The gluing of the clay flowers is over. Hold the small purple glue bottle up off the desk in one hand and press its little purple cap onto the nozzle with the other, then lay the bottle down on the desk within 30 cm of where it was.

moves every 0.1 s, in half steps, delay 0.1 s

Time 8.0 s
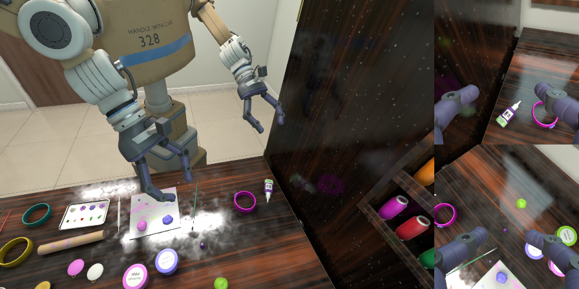C543 R483583309549582470448500415038t500472646i500526646e401495329 L540586363542555428414500449057t500537646i500463647e519570471

R499538504e512530504 L500538503e500540497
R499546504e513538500 L499546502e501542498
R497550503e513542500 L497550503e503544500
R499542504e510542500 L499544504e501544498
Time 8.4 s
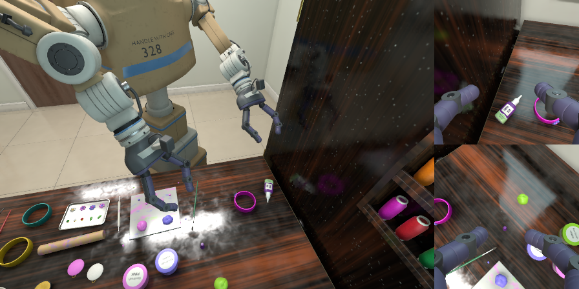C543 R483593309549582470448500415038t500472646i500526646e403501330 L540596363542555428414500449057t500537646i500463647e520578471

R499536504e507540501 L500538503e501542496
R500536503e507540501 L500538503e501540496
R499540502e508542499 L499540504e501542496
R499540502e508542499 L499540504e503542497
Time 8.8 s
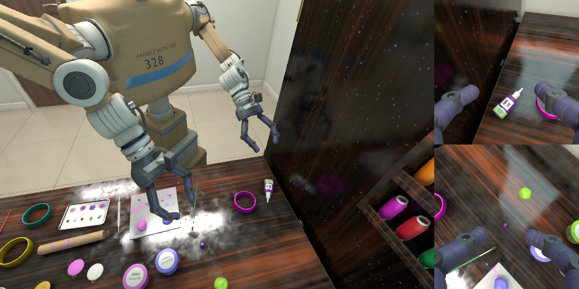C543 R483603310549582470448500415038t500472646i500526646e404509330 L540605363542555428414500449057t500537646i500463647e520588471

R499538504e508540499 L499540502e501542496
R499540504e508542499 L500542503e501542496
R499534502e506540499 L499534504e501540496
R499536502e506540499 L499534504e501540496
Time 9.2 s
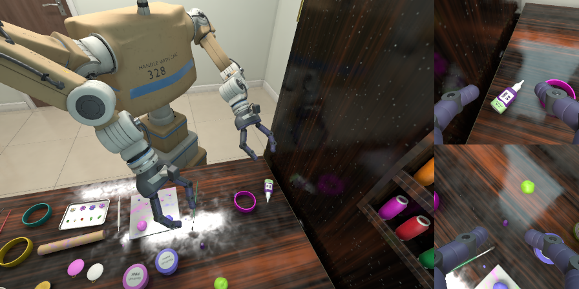C543 R483611310549582470448500415038t500472646i500526646e405518330 L540614363542555428414500449057t500537646i500463647e521598471

R497538503e507540498 L499538502e501540496
R499536504e507540498 L499536502e503540497
R500534503e507540498 L500536503e503540497
R500536503e507540498 L500536503e503540497
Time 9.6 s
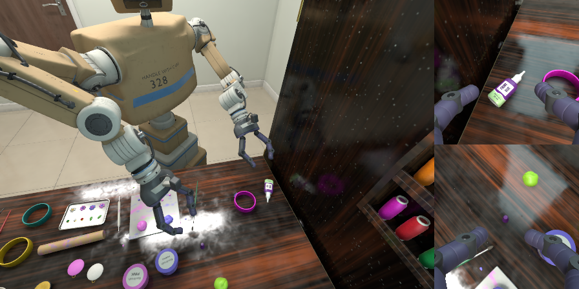C543 R483621310549582470448500415038t500472646i500526646e405526330 L540623363542555428414500449057t500537646i500463647e521607471

R500534503e506538499 L499534502e504540495
R499528502e503536503 L497530503e502540494
R499518502e500530503 L499520504e502536494
R497508503e502518501 Le501520496
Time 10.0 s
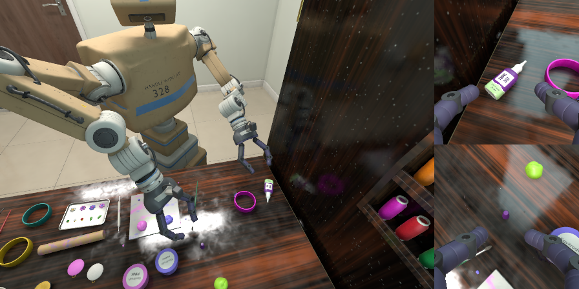C543 R483628309549582470448500415038t500472646i500526646e405534330 L540631363542555428414500449057t500537646i500463647e522616471

Re506508499
hold
hold
hold
hold
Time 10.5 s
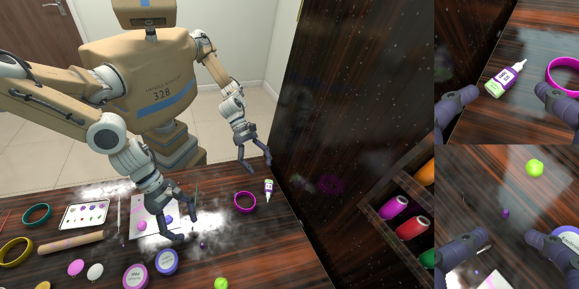C543 R483629309549582470448500415038t500472646i500526646e405536331 L540631363543555428414500449057t500537646i500463647e522619470

R504504501t500503499i500497500 L505506494
R510512498t500510497i500488497 L511514483
R513520493t500505499i500495499 L517520473
R515526491t500498501i500502501 L520526465
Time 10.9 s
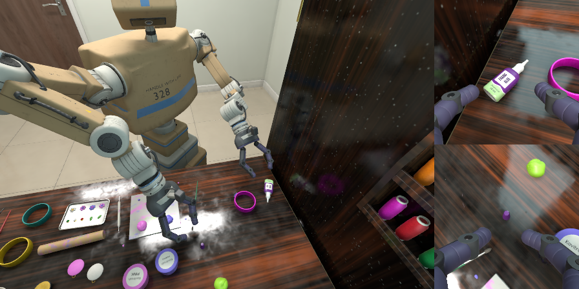C543 R484631309549582470448500415026t500478645i500520645e406537330 L542634361543555428414500449057t500537646i500463647e522618469

R516528493 L522530464
R518528491e530528488 L522530466
R518526491499500502500t500499500e521536484 L517528475
R516526493 L510526485
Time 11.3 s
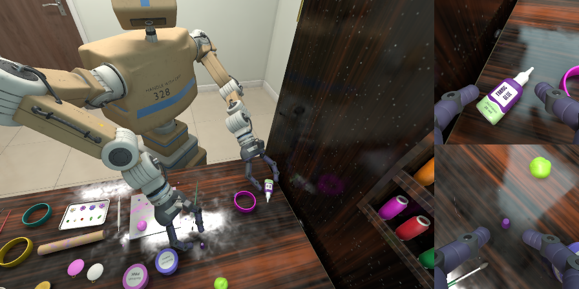C543 R488638306549582470448500415034t500474646i500524647e412541328 L547641353543555428414500449057t500537646i500463647e520614463

R513524493 L505520491
R514520496 L503514497t500495500i500505500
R510512498 L497504503
R506506499 L488500508t500495500i500505500
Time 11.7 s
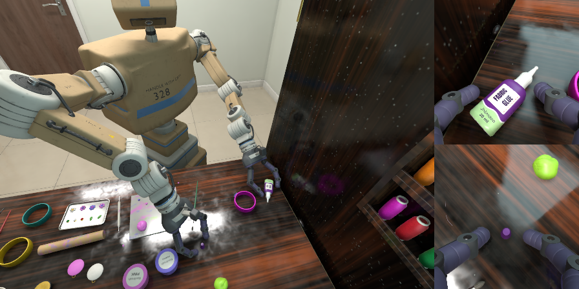C543 R491643305548582470448500415034t500474646i500525647e416546326 L548645350543555428414500449056t500536646i500464647e518612461

R501502498 L483496512t500495500i500506500
L482496513t500495499i500507499
L482498513t500484496i500523494
L482498513t500493499i500509498
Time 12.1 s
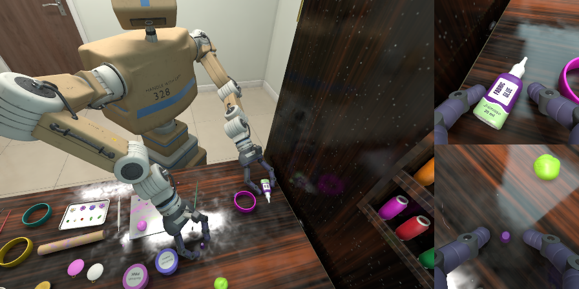C543 R492645304548582470448500415034t500474646i500525647e417547326 L545645352543555428414500449042t500530646i500471647e518614462

L483496512t500503501i500496501e503502503
L487496507t500506501i500491502
Lt500505501i500491502
Lt500502500i500497500
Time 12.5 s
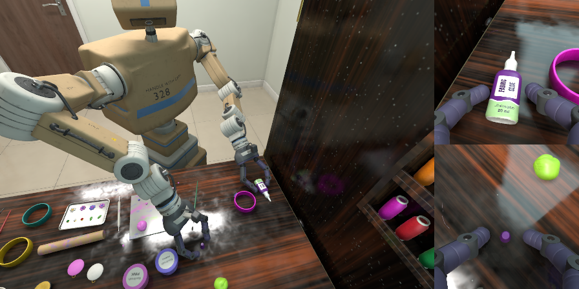C543 R492645304548582470448500415034t500474646i500525647e417547326 L542645354543555428414500449038t500528646i500473646e519616464

L499496504
hold
hold
R499496504t500506500i500494500 L503498500498510499500
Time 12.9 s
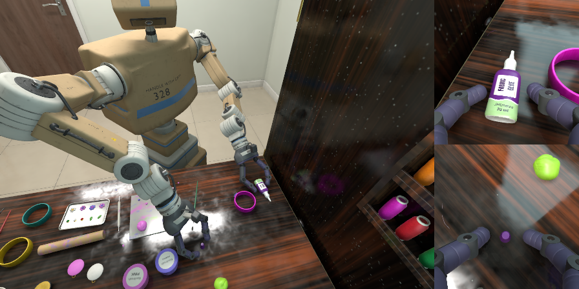C543 R492645304548582470448500415034t500474646i500525647e417547326 L541645354543555428414500449041t500529646i500472646e519616464

R499494504t500505500i500495500 L507496495498520499500t500495500i500505500
Rt500505500i500495500 L509496495500524500500t500489500i500511500
Rt500505500i500495500 L508496496500522500500t500488500i500511500
Rt500505500i500495500 L503496500499514502500t500488500i500511500
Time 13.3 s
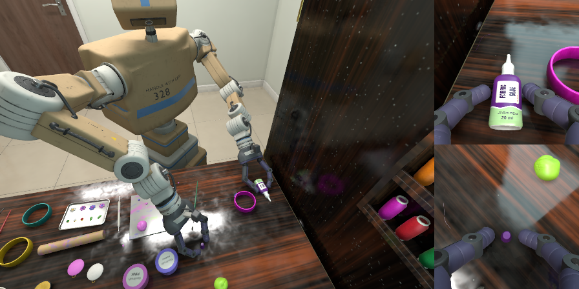C543 R492644304549582470448500415023t500480646i500520647e417547326 L543645352533554423408501462028t500522646i500478646e520616465

Rt500505500i500495500 Lt500498499i500504499
Rt500505500i500495500 L500498503500502500500t500495497i500512495
Rt500505500i500495500 L500498503t500490495i500520492
Rt500505500i500495500 Lt500487495i500520492
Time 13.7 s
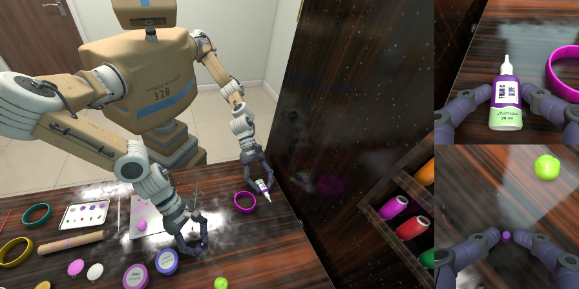C543 R492644304549582470448500415013t500486646i500515647e417547326 L543645352529554421406500466026t500521646i500479647e521615466

Rt500505500i500495500 Lt500486495
Rt500502499i500495498
Rt500507496i500488494
Rt500511494i500481490
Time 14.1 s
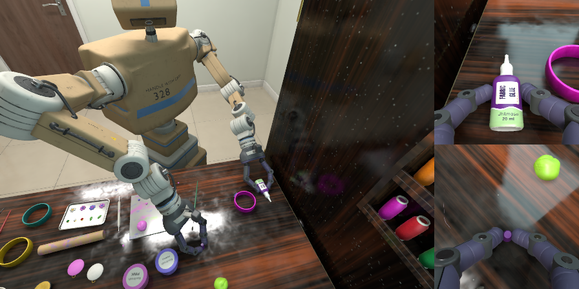C543 R492644304549582470448500415007t500489646i500512647e417547326 L543645352529554421406500466024t500521646i500480646e521615466

Rt500513494
hold
hold
R500472503 L500478503
